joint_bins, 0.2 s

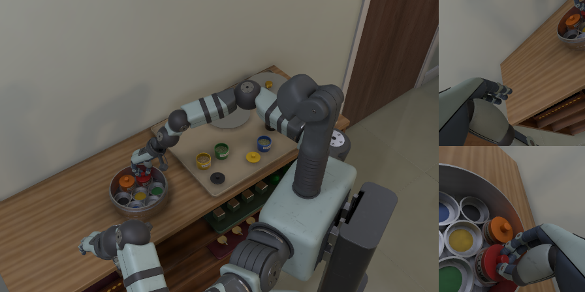R joints 98 16 72 75 46 10 -56, 618 -22 58, 0 0 -100, 91 43 0, 7, tips 12 28 104, 20 49 105, 5 47 105, -9 36 47. L joints 165 76 47 123 79 -5 -49, 421 350 240, -1 0 -100, -100 6 1, 81, tips 13 10 103, 18 -89 104, 3 -89 105, -11 -90 102. Torso joints 730. Base. Camera -144 723 1310, 36 -58 -73, -85 -53 0

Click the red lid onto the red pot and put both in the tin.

128 128 128 128 128 128 128 29 128 123 129 129 131 129 128 131 129 128 128 128 128 128 128 128 128 128 128 255 128 128 128 128 128 128 128 128 128 128 128 128 128 128 128 128
